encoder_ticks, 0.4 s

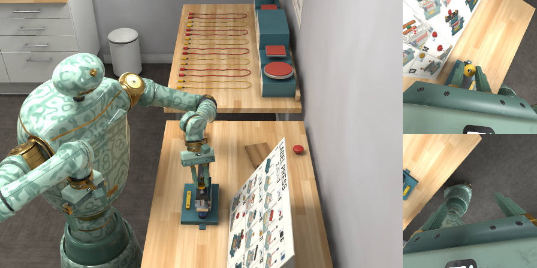R joints 126 64 -85 124 -115 137 -167, 359 -278 1143, 0 0 -100, 0 -100 0, 110. L joints 64 44 -52 127 96 -105 -122, 467 126 984, 36 -35 -87, -70 -71 0, 25. Torso joints 299. Base. Camera 1171 -887 2147, -45 65 -61, 84 55 -3
3478,2780,1083,3457,745,3603,143,110,2776,2551,1455,3493,3142,856,657,25,299,0,0,2048

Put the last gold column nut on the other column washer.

3478,2780,1083,3457,745,3603,143,110,2757,2553,1454,3494,3120,868,646,0,299,0,0,2048
